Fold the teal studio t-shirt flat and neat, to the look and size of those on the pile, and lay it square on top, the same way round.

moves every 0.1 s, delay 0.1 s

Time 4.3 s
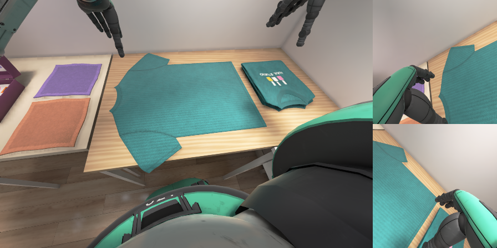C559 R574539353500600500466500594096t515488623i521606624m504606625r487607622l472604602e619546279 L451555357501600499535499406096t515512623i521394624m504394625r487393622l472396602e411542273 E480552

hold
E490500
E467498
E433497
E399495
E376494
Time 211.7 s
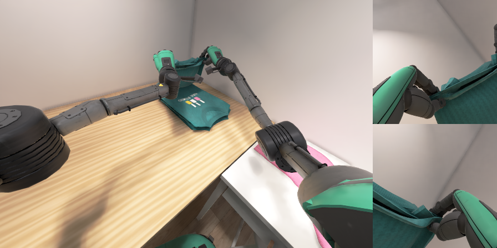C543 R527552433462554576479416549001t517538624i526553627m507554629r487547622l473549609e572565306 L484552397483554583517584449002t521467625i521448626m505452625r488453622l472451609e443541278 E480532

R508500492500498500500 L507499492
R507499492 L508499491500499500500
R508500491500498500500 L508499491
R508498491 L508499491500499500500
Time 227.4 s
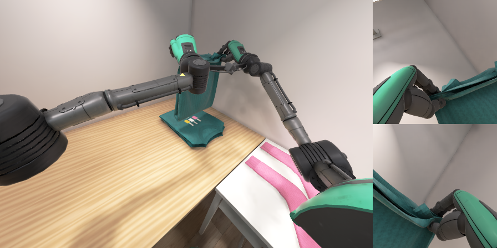C539 R543529419462546580482411543001t517538624i526553627m507554629r487547622l473549609e591568300 L501525382482546587515588456002t521467625i521448626m505452625r488453622l472451609e442533281 E480532

hold
hold
hold
hold
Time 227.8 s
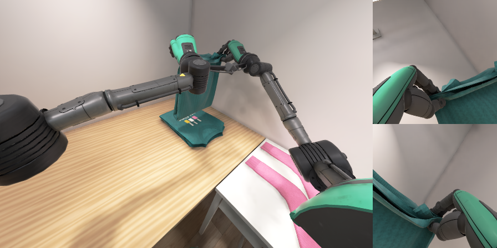C539 R543529419462546580482411543001t517538624i526553627m507554629r487547622l473549609e591568300 L501525382482546587515588456002t521467625i521448626m505452625r488453622l472451609e442533281 E480532

hold
hold
hold
hold
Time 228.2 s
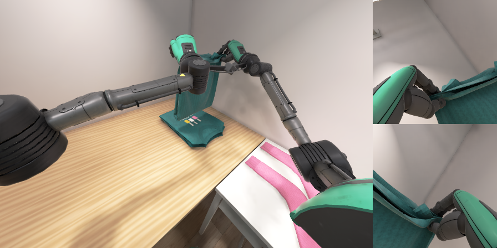C539 R543529419462546580482411543001t517538624i526553627m507554629r487547622l473549609e591568300 L501525382482546587515588456002t521467625i521448626m505452625r488453622l472451609e442533281 E480532

hold
hold
hold
hold
hold
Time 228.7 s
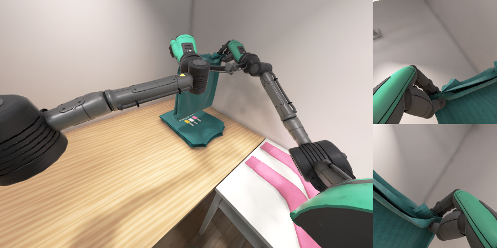C539 R543529419462546580482411543001t517538624i526553627m507554629r487547622l473549609e591568300 L501525382482546587515588456002t521467625i521448626m505452625r488453622l472451609e442533281 E480532

R504500495 L504499495
R521502473500503500500 L522502473500502500500e502498500
R540504450500505500500e534520457 L541504450500503500500e505496500
R547504441500504500500e539517448 L548504441501503500500e512488500
R538503453 L539503452e514489500
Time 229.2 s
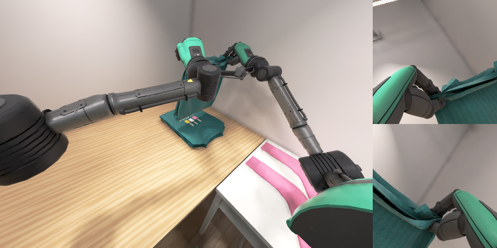C539 R551530409465546581483411543001t517538624i526553627m507554629r487547622l473549609e599572291 L509526373484547587514588455002t521467625i521448626m505452625r488453622l472451609e443532280 E480532

R504502495 L505502494500500501500e503496500
R470504537 L469504537e487502499
R450504561 L446505563e480504499
R445503566 L442504567e484503499
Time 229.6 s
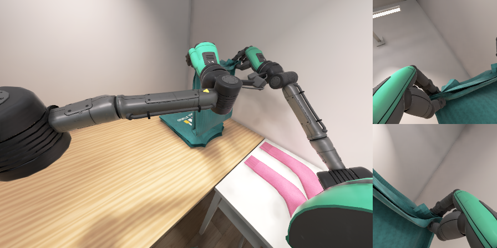C538 R555531405465546582484411543001t516538624i526553627m507554629r487547622l473549609e601573288 L513527368485546588513589456002t521467625i521448626m505452625r488453622l472451609e443530282 E480532

R447502564 L445503564e490505499
R448500562 L447500562e500503500
R459503547 L458504548e506506501
R474507529 L472508530e506509501
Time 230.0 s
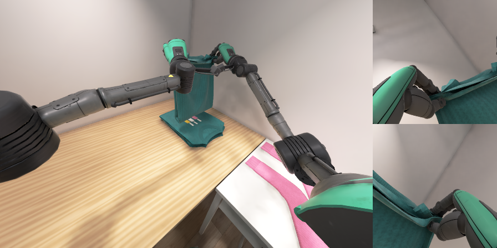C539 R534533431465547581484412544001t517538624i526553627m507554629r487547622l473549609e580565308 L491529394485546587513588455002t521467625i521448626m505452625r488453622l472451609e441531280 E480532

R486511517 L485511516
R490511512 L489511512
R491510512 L490511512
R491511513e487488506 L489511512
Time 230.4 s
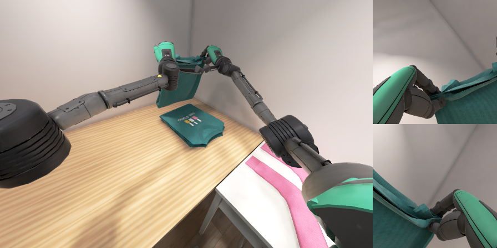C539 R525537440465547581484412544001t517538624i526553627m507554629r487547622l473549609e571557314 L483533404485546587513589455002t521467625i521448626m505452625r488453622l472451609e443535281 E480532

R493508514500502500500e475494506 L489511513
R492524510500501500500e468510502 L491525510499500500500
R497559502498500499500 L497558502498500499500
R507587492497500498500 L506584492496500499500
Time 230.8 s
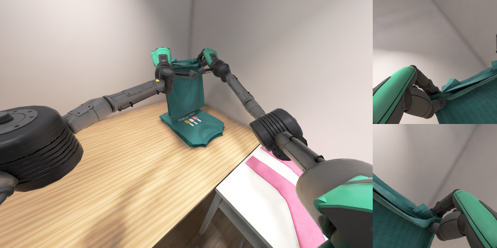C539 R521542445465547581484412544001t516538624i526553627m507554629r487547622l473549609e563556316 L479540409485547587513588455002t521467625i521448626m505452625r488453622l472451609e447538281 E480532

R519580480497501498500 L518579480496500499500
R525555473497501498500 L525554472497500499500
R524528472 L523528472
R515509479 L516510479499500500500
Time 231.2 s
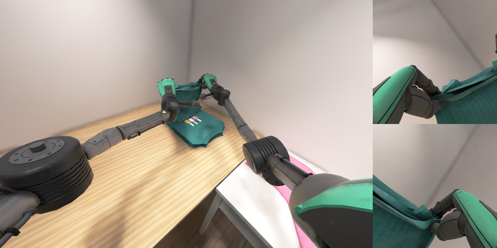C539 R527574438467552579483414549001t516538624i526553627m507554629r487547622l473549609e564575307 L485569402486551585515586451002t521467625i521448626m505452625r488453622l472451609e447552279 E480532

R506501489 L507502490
R500500497 L500501498
hold
hold
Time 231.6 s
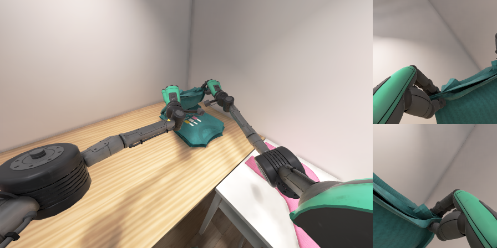C539 R531576433467552579482415549001t516538624i526553627m507554629r487547622l473549609e572579303 L489572397486552584515585450002t521467625i521448626m505452625r488453622l472451609e445554279 E480532

hold
hold
hold
hold
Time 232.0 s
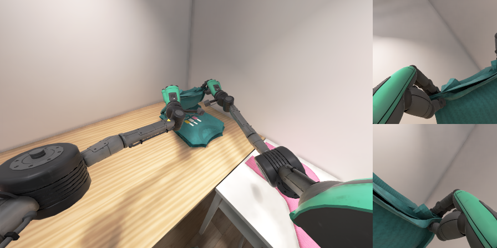C539 R531576433467552579482415549001t516538624i526553627m507554629r487547622l473549609e572578303 L489572397486552584515585450002t521467625i521448626m505452625r488453622l472451609e445554279 E480532

hold
R501491499 L501491499
R501482499 L502483498e496490502
R501474498500499500500 L502476497e494486503
R501473497 L502473497
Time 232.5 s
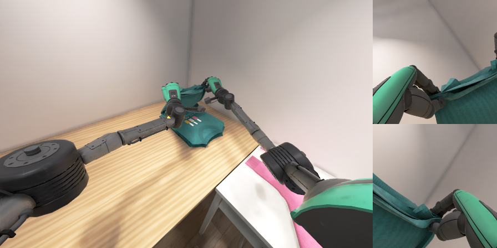C539 R531572433467552579482415549001t516538624i526553627m507554629r487547622l473549609e576575304 L489568397486552584515585450002t521467625i521448626m505452625r488453622l472451609e444553279 E480532

R503472497499500500500 L501469497
R503470498 L500466498
R502469498 L499466498
R499468498 L499465498
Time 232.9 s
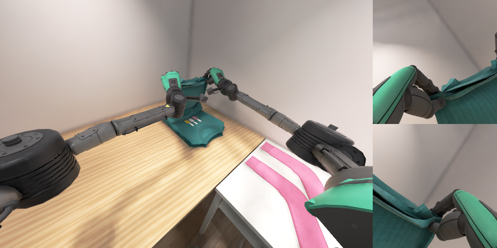C539 R532559432467552579482415549001t516538624i526553627m507554629r487547622l473549609e588557307 L489556396486552584515585450002t521467625i521448626m505452625r488453622l472451609e442547280 E480532

R497467498 L497465497e494482502
R496467497 L495466497500500500500
R494469497 L494468497
R494472497 L494471497
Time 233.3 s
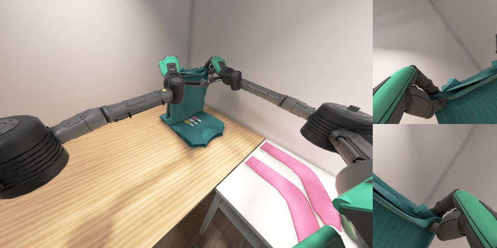C539 R531546432467552579482415549001t516538624i526553627m507554629r487547622l473549609e592544308 L488542395486552584515585450002t521467625i521448626m505452625r488453622l472451609e439541280 E480532

R494476498 L494476497
R496480498e499477500 L494480498e494485499
R497488499e499483500 L497488498e496487499
R499494499500501500500e499492501
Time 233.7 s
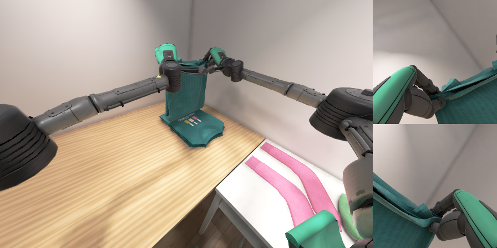C539 R528537431466552578482415549001t516538624i526553627m507554629r487547622l473549609e592535308 L486533395486552584515585450002t521467625i521448626m505452625r488453622l472451609e437536280 E480532

R500500500 L500500499
hold
hold
L500498499
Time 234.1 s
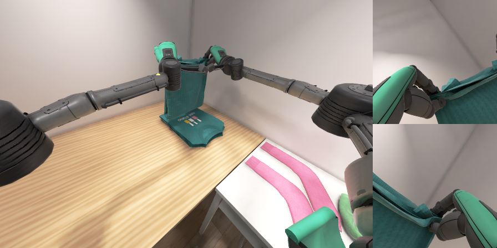C539 R528536431467552579482415549001t516538624i526553627m507554629r487547622l473549609e592532308 L486532394486552584515585450002t521467625i521448626m505452625r488453622l472451609e436534280 E480532

R500498499
R500498499e501501500 Le500502501
Re502502500 L500499499e499504502
Re502503501 L500499499e498507503
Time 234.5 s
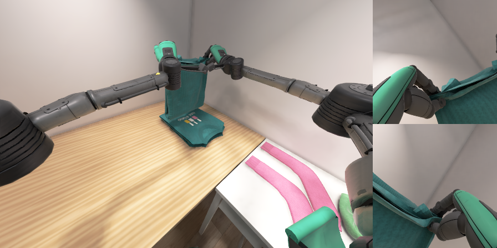C539 R528535431467552579482415549001t516538624i526553627m507554629r487547622l473549609e592532308 L486532394486552584515585450002t521467625i521448626m505452625r488453622l472451609e436534280 E480532

R500498500e502502501 Le497508504
Re502500501 L500498499e497509505
Re501497500 Le497510505
Re500494500 L500497499e497511505
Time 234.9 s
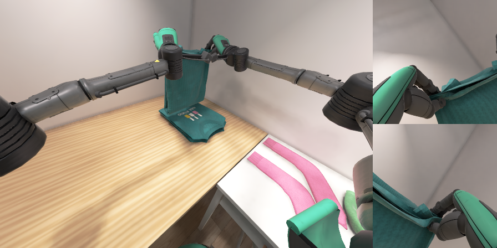C540 R530529428467552579482415549001t516538624i526553627m507554629r487547622l473549609e594526306 L487525391486552584515585450002t521467625i521448626m505452625r488453622l472451609e436530278 E480532

Re499493499 Le497511505
Re498494499 Le497512506
Re497495498 Le497512506
Re496496498 L500499499e497514507
